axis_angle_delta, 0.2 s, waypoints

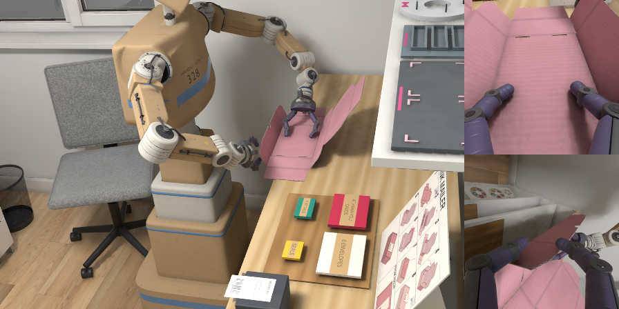R 331 -155 40, 10 87 -48, -21 49 84, 35, tips 0 -26 146, 0 26 147. L 442 26 14, 0 -84 -54, -100 0 0, 74, tips 0 46 147, 0 -44 147. Base. Camera 845 -1854 1140, -29 80 -53, 96 27 -11

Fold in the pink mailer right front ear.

right position: 1.3 -0.2 1.1; rotation: 0.05 0.96 -0.29 5.2; thumb: 0.0 -0.1 0.0; index: 0.0 0.1 0.0
left position: 0.0 0.0 -0.7; rotation: 0.96 0.26 0.06 0.8; gripper: 7.8; thumb: 0.0 -0.1 0.0; index: 0.0 -0.5 0.1
base: 0.0 0.0 0.0
